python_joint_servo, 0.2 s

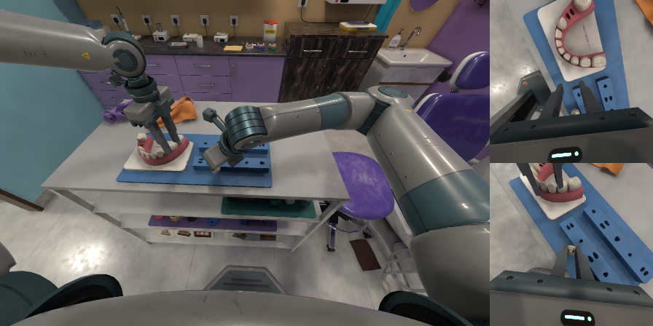R joints 87 13 -87 127 -119 80 68, 475 119 77, 32 40 -86, 74 -67 -4, 18. L joints 128 48 -125 120 -71 72 139, 511 264 129, 0 -3 -100, 98 -21 1, 41. Torso joints 647. Base. Camera 132 5 507, 63 3 -77, 5 -100 0
right.servo_j([1.513, 0.233, -1.518, 2.220, -2.075, 1.389, 1.192])
right.gripper.move(0.018)
left.servo_j([2.227, 0.843, -2.188, 2.096, -1.236, 1.260, 2.434])
left.gripper.move(0.041)
torso.move(0.647)
base.move(0.000, 0.000, 0.000)

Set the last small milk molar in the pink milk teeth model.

right.servo_j([1.453, 0.347, -1.361, 2.225, -1.988, 1.334, 1.399])
right.gripper.move(0.000)
left.servo_j([2.163, 0.925, -2.101, 2.060, -1.169, 1.185, 2.152])
